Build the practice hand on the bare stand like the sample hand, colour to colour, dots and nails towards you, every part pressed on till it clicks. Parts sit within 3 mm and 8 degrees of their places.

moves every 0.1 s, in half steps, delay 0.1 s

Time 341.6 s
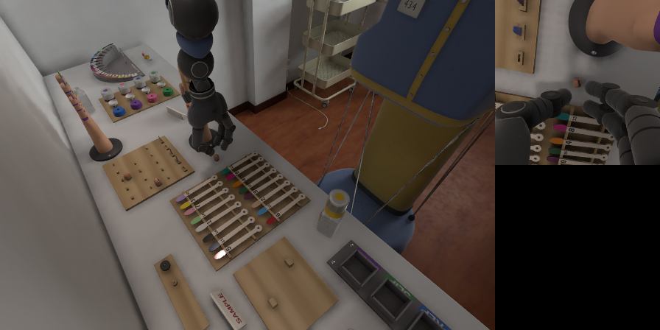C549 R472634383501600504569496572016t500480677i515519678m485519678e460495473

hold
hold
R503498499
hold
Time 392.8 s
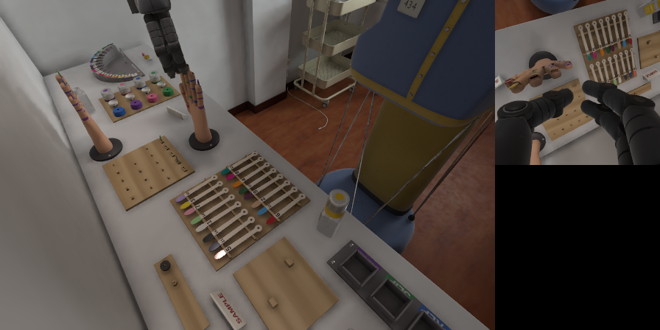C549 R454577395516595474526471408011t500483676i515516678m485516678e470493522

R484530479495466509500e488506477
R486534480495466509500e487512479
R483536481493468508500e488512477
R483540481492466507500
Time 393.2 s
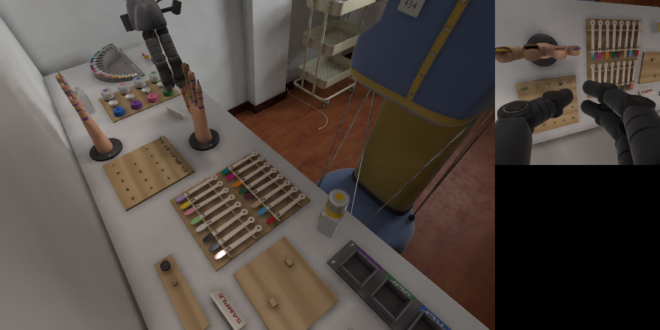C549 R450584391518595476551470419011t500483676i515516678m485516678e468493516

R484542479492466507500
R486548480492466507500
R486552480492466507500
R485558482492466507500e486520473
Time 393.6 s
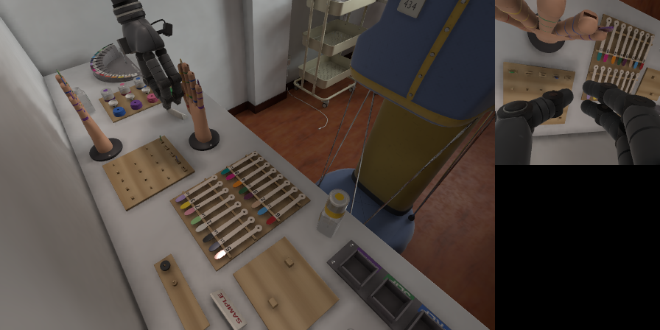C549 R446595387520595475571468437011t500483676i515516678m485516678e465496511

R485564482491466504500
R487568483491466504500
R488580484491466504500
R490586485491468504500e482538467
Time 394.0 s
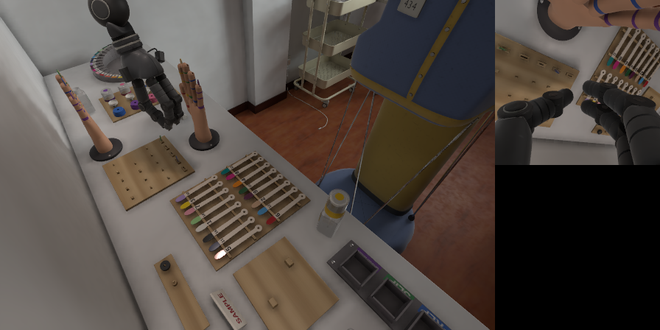C549 R442609383524594475586467461011t500483677i515516678m485516678e461501504

R492588491491472504500e484540472
R495580493492478502500e486538473
R499562497495484501500e489532480
R503540499496492502500e493526489
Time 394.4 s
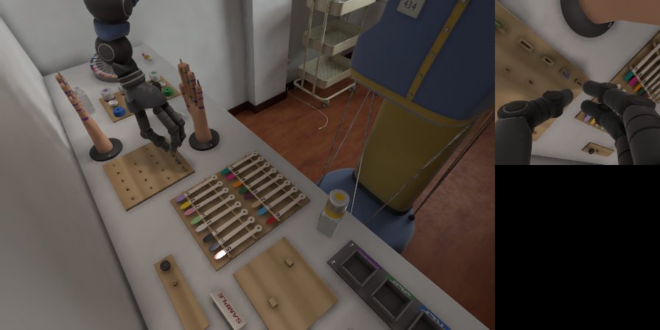C549 R440628380528593475593467482011t500483677i515516678m485516678e458509497

R503516499e497516498
R503502499499500502500e498510496
hold
hold
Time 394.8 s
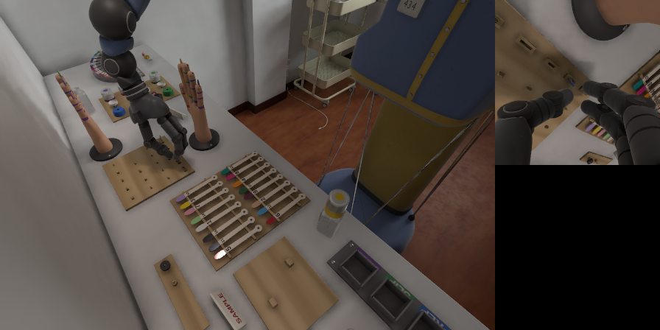C549 R440634380529592475594467486011t500483677i515516678m485516678e457511496

R503508499500500500500
R503518499t500504500i500496500m500496500
R503518499t500505500i500495500m500495500
R503512499t500505500i500495500m500495500
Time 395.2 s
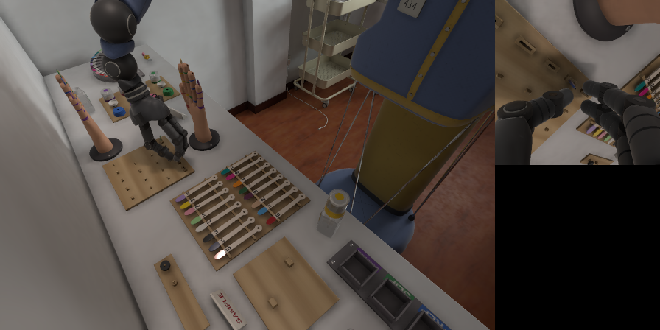C549 R440637380529592475593467487010t500483677i515516678m485515678e457513495

Rt500505500i500495500m500495500
Rt500505500i500495500m500495500
Rt500502499i500498499m500498499
Rt500506498i500495498m500495498
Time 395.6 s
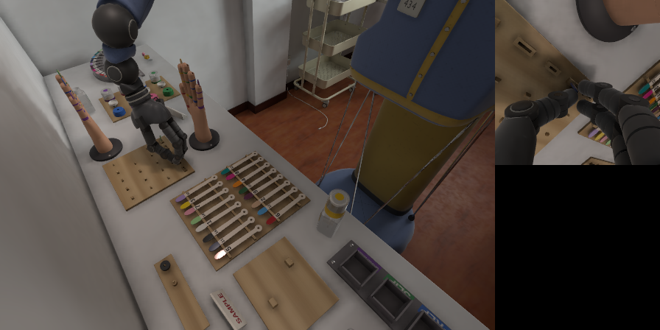C549 R440639380529592475593467487000t500490677i515509678m485509678e457514495

Rt500509496i500492497m500493497
Rt500511496i500491497m500492497
Rt500509496
R503496499
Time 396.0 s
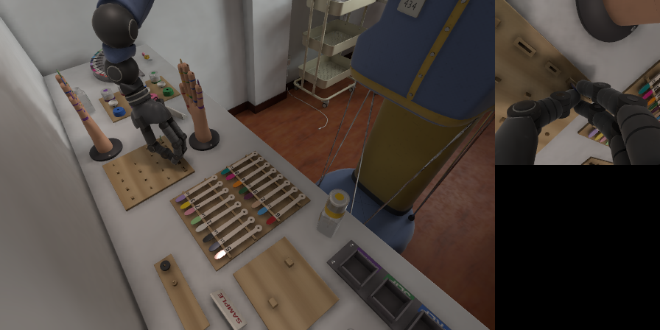C549 R440639380529592475593467486000t500493676i515507678m485505677e457514495

R503488499t500509496i500491497m500494498
R502480501
R502476501i500491496
R501478498m500493497
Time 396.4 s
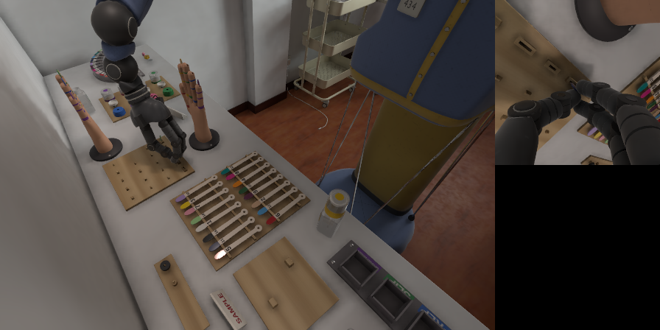C549 R440637380529592475594467486000t500493676i515507678m485505677e457513496

R502484497
hold
hold
R502498501
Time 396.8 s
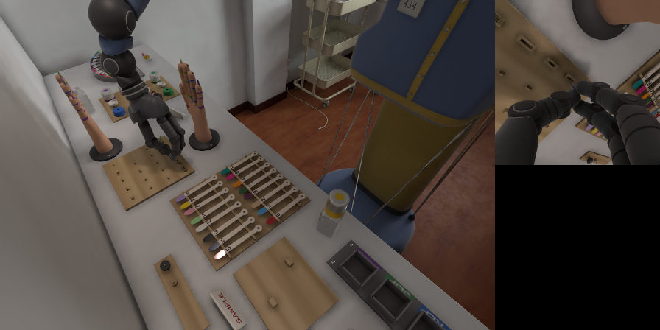C549 R440634380529592475594467486000t500493676i515507678m485504677e457512496

hold
hold
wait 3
R502482501
R503466502
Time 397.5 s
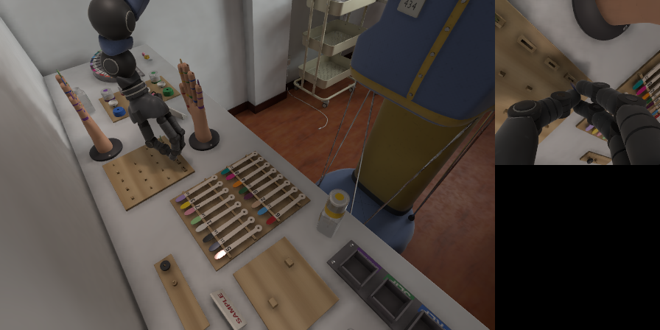C549 R440634380529592475593467486000t500493676i515507678m485504677e457512496

R505442503
R507424504e511462509
R510406506501500498500e514454515
R516400512e515458518
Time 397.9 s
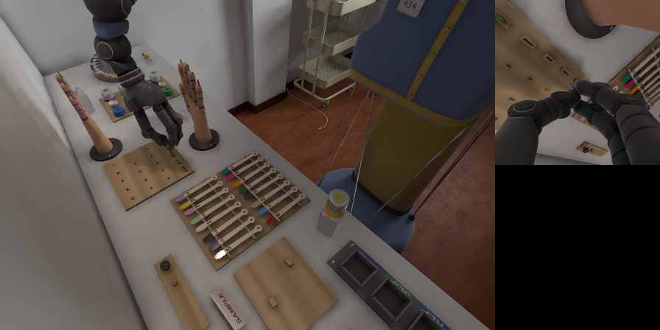C549 R440623381528592474594467486000t500493676i515507678m485504677e459506499

R518398517501502498500e519456527
R522400522
R528402528502502497500
R531406530i500491496
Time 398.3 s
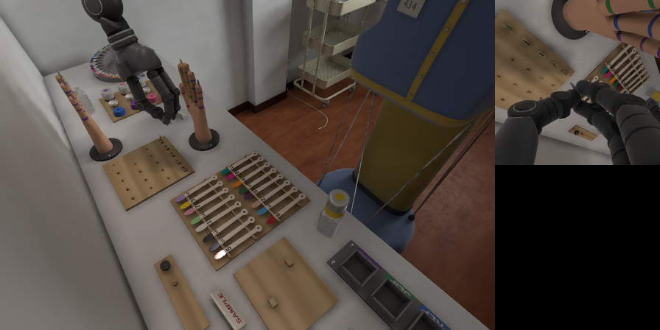C549 R444601385529592474593467485000t500493676i515507678m485504677e463496506

R536408534502502497500e525468545
R541412540500502496500e527470548
R546416548500502496500e529478554
R548428549502502497500e528486555
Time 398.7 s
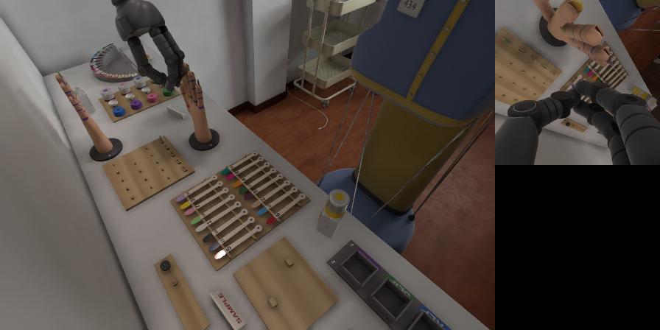C549 R451582393530592474592465483000t500493676i515507678m485504677e469489517

R544462544502502497500e521500547
R534496533500502496500e511514537
R519518518
R507524504
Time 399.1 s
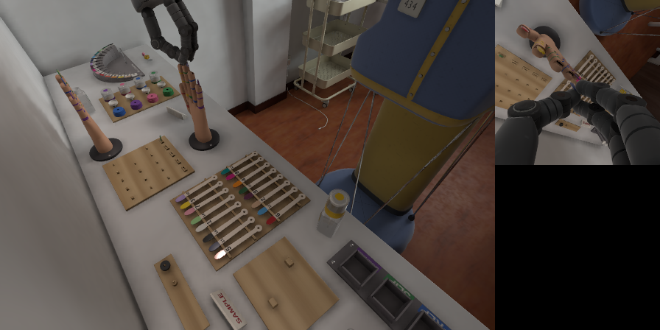C549 R460573402531591473591463481000t500493676i515507678m485504677e474488528

R504516498501500498500
R504502498
R504496500
hold
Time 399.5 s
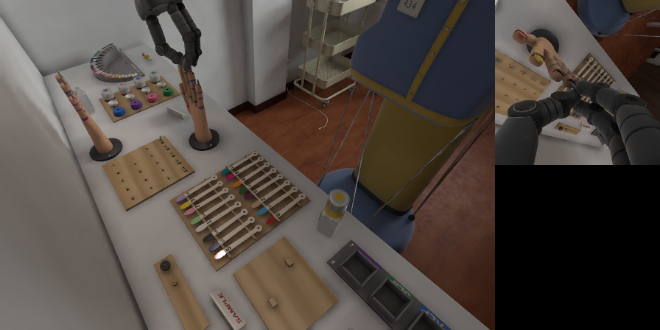C549 R460577403532591473591462481000t500493676i515507678m485504677e474490529

R503498499
R502500497501498498500
R502504497502496497500
hold
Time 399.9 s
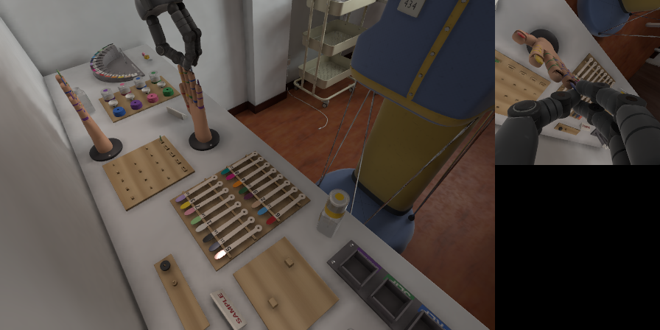C549 R460577403533591473590462482000t500493676i515507678m485504677e473490528

R504502500
R504502500
R504502500
R503500499
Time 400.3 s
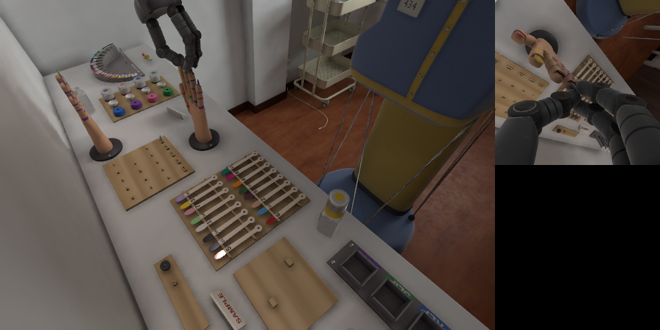C549 R460578403534590474590461482000t500493676i515507678m485504677e473491527

hold
hold
hold
R503492499
R503486499
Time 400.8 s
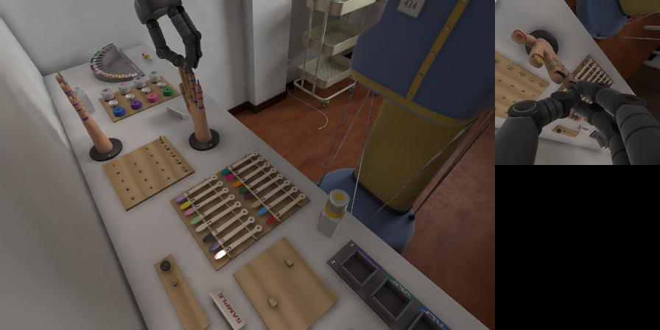C549 R460579403534590474590461482000t500493676i515507678m485504677e473491527

hold
hold
hold
R504500498502502501500
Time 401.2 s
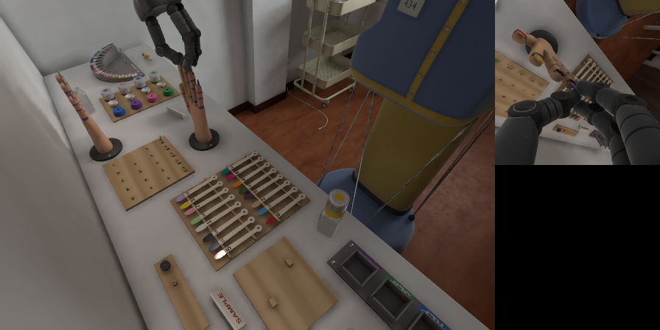C549 R460577403534590474590461482000t500493676i515507678m485504677e473490527

R504504498503506499500
R503506499
R503504499
hold
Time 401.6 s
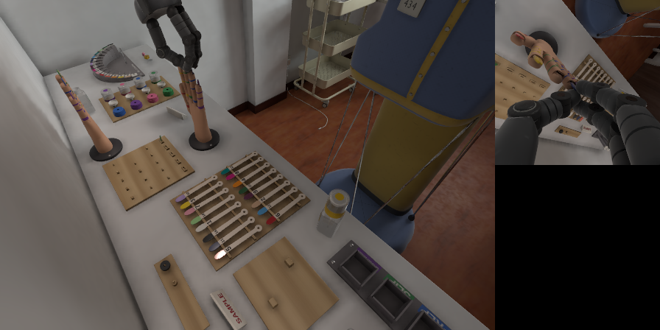C549 R460579403534591475590461480000t500493676i515507678m485504677e473491527

hold
R503492499
R503488499
R504488500
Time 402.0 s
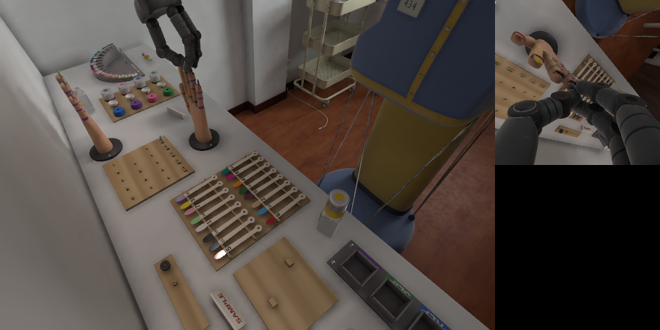C549 R460578403534591475590461480000t500493676i515507678m485504677e473491527

hold
hold
hold
R502500497503500502500
R503502495507500504500
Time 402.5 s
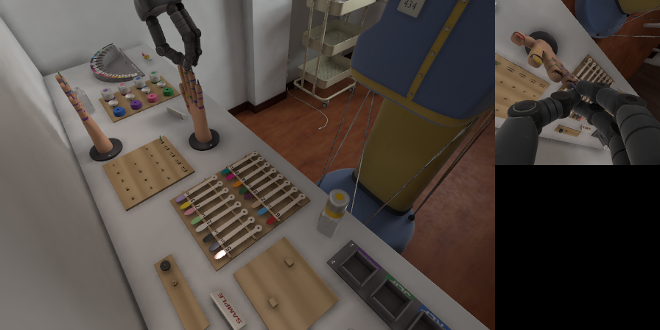C549 R460577403534591475590461480000t500493676i515507678m485504677e473490527

R505502496
R504502498503500502500
R503502502
R503502499
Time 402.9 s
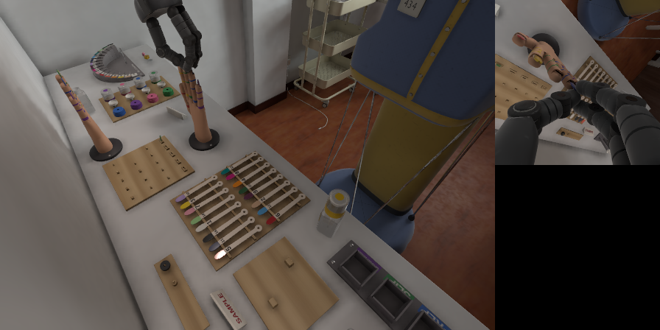C549 R460578402532592478590463478000t500493676i515507678m485504677e472489524

hold
hold
hold
R504498500t500505498i500495498m500497499
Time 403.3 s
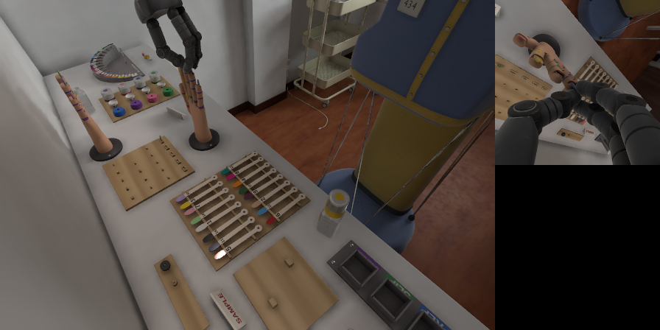C549 R460579402532592478590463478000t500493676i515507678m485504677e472489524

R503496502t500499500i500499500m500499500e502498504
Rt500498500i500501500m500501500e502498504
R503496499t500497500i500503500m500503500
R502488497t500496500i500504500m500504500
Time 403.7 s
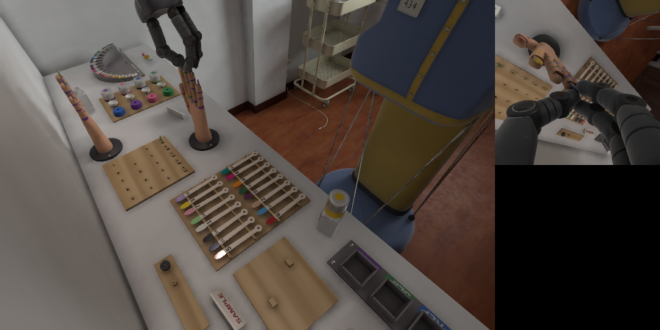C549 R460579403532592478590463478000t500492676i515508678m485505677e473488524

R502480497502496501500t500491500i500508500m500509500
R503480499504484505500t500484501i500516500m500517501
R504484500507474511500t500478501i500522500m500523501
R505490499508468514500i500517500m500519500
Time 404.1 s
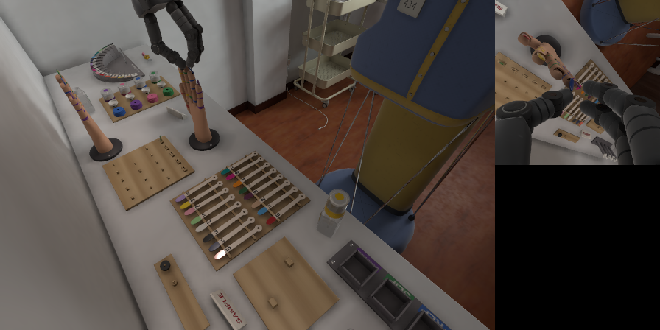C549 R460576403531593482593466485018t500479677i515520678m485518678e473485522

R504492498508466514500m500511500e503456451
R503494499508468514500e512442451
R503494502508468514500e520436454
R505494503505468515500m500501500
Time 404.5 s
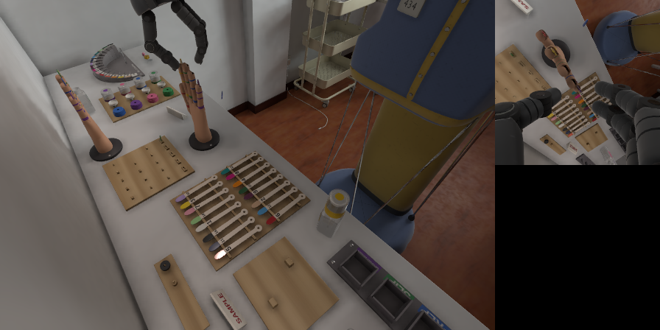C549 R460575403524597494597476507045t500466677i515533678m485533678e474475512

R506496501504468516500e513464473
R505498503504468516500
R503498502503468515500
R504502500501468514500
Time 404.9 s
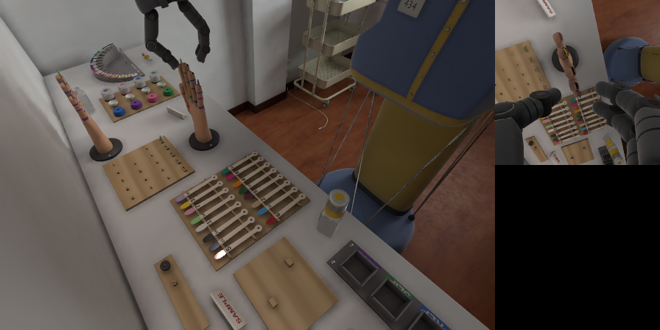C549 R460575404513599502594487530045t500465677i515533678m485533678e478465506

R506502501500468516500
R506502501500466516500
R506504501498468515500e507492504
R506516501498478511500
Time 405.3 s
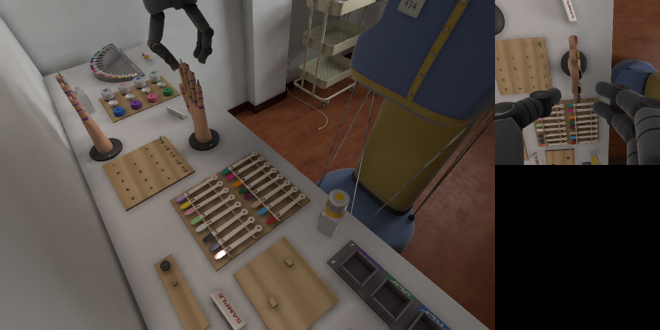C549 R460576404501600504585497553045t500465677i515533678m485533678e480462505

R503528502499488506500
R502550501e474542501
R503570499
R503580499499500502500
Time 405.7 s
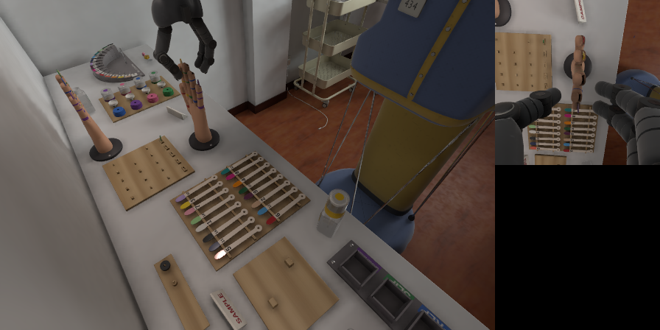C549 R460585405497600503580501560045t500465677i515533678m485533678e478465505

R503574499
R504556500
R505536499e488520493
R504516500
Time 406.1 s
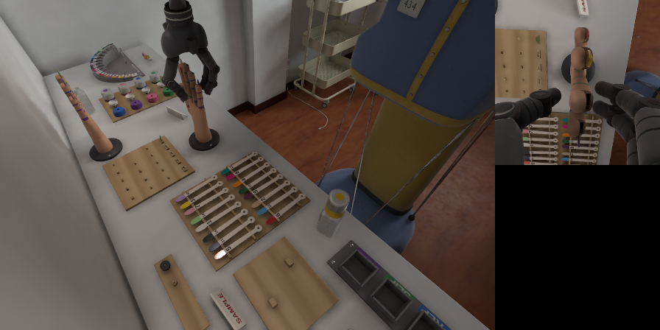C549 R460600405496600503580501560045t500465677i515533678m485533678e472474503

R503502499
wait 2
Rt500499500
Rt500491502i500508502m500508502
Rt500473505i500525504m500525504
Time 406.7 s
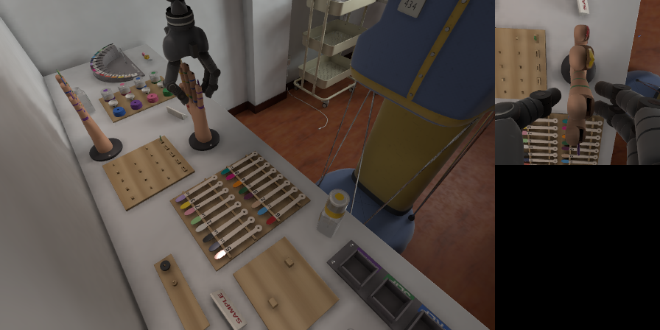C549 R460601404496600503580502560046t500465677i515533678m485533678e472475502

Rt500456502i500545502m500545502
Rt500457498i500545498m500545498
Rt500469494i500529496m500528496
Rt500485496i500515496m500515496
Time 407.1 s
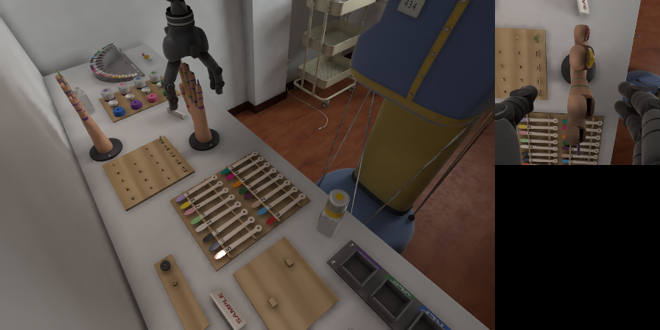C549 R460601404496600503580502560130t500423681i515575682m485575682e472475502

Rt500494498m500507498
hold
R503496499t500504500i500496500m500496500
R503482502t500513500i500488500m500487500
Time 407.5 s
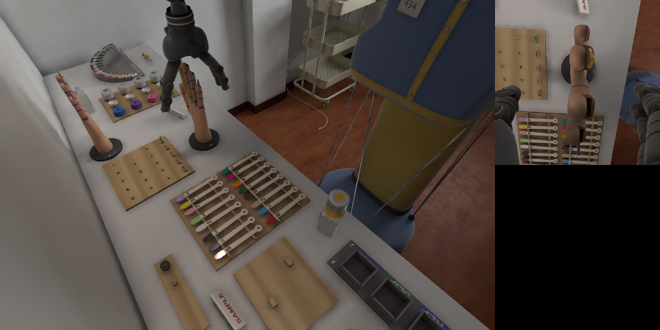C549 R460601404496600503580502560152t500408677i515590678m485590678e472475502

R505464503t500512500i500488500m500488500
R508438507t500510500i500489500m500489500
R511414509t500507500i500489500m500489500e527464521
R511398509t500506500i500489500m500489500e534456522
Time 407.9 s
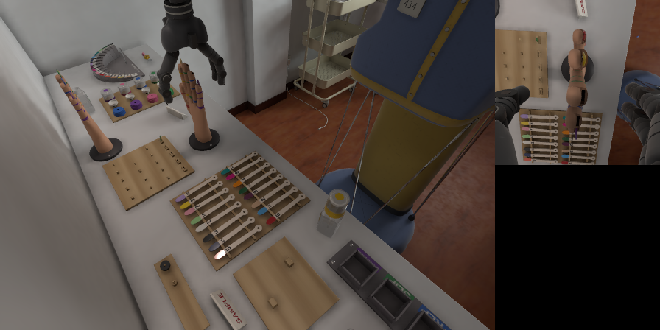C549 R461594405496600502580502560132t500422677i515576678m485576678e474472505

R511390509t500506500i500489500m500489500e535456523
R510400510501500498500t500507500i500489500m500489500e533464524
R512412511499498495500t500507500i500489500m500489500e528474528
R519440515491492488500t500508500i500489500m500489500
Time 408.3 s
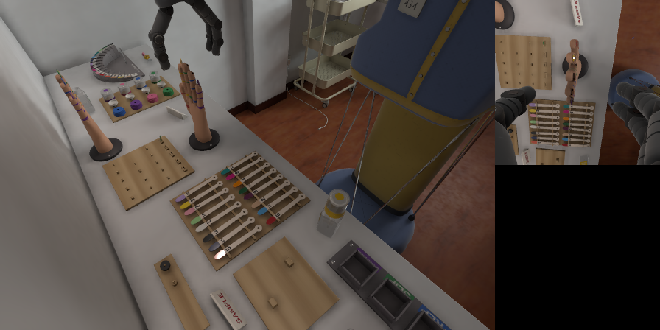C549 R463572408496600502580502560110t500430677i515562678m485562678e482462511

R526470520484486484500t500509500i500489500m500488500
R530500524481480482500t500509499i500488495m500488495
R532516521478478482500t500509499i500488490m500488490
R534524522477476484500t500509500i500487484m500487483
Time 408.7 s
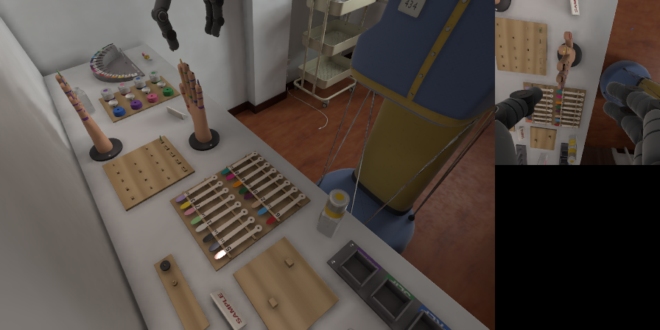C549 R467565412507599492574500568084t500441677i515548677m485547677e485466525

R537528524476476486500t500509499i500489487m500489487
R537530524473478487500t500512491i500490492m500490492e512582590
R538532527472478488500t500512487i500490497m500490498e517588591
R539534529472476488500t500512484i500488499m500487499e513610589
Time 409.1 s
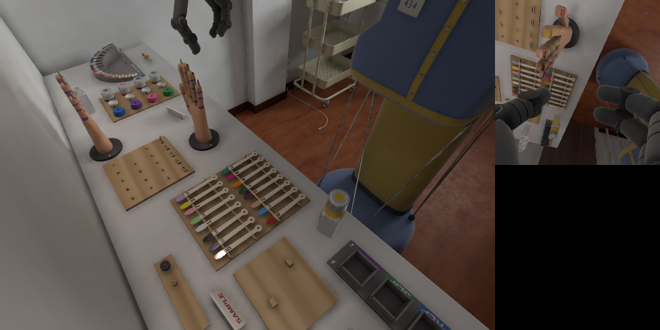C549 R475571417520595476561507579056t500453674i515532661m485532661e486482543

R539538532471478490500t500511490i500493500m500494500e520620590
R538544534470478492500t500509495i500495500m500495500
R541546533469478494500t500507499i500496500m500497500e537616584
R543548534471482495500t500505500e544616579
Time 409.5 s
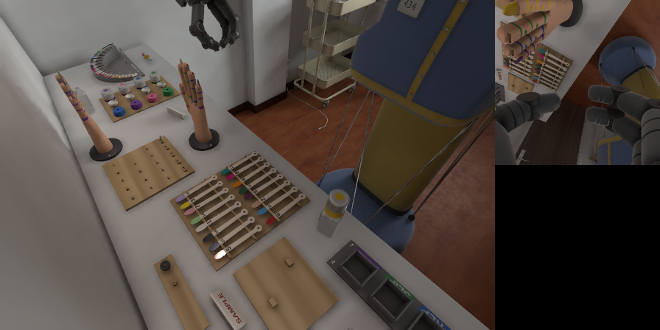C549 R483580424532587461548521585031t500468658i515522660m485521660e490505562

R540550535472484496500t500506500
R542558538471484497500t500506500
R548572544470486499500t500505500
R552580546471488502500t500501500
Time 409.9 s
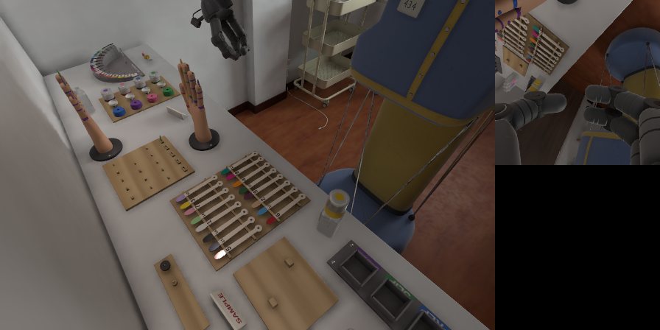C549 R492592431540576448537538585020t500476658i515519660m485519660e501527578

R552586546475490504500t500501499i500498499m500498499
R547588546480492502500t500501500i500499500m500500501
R544590544485494503500t500503499i500498499m500498499
R540592542488496505500t500506498i500497498m500496498e568554535
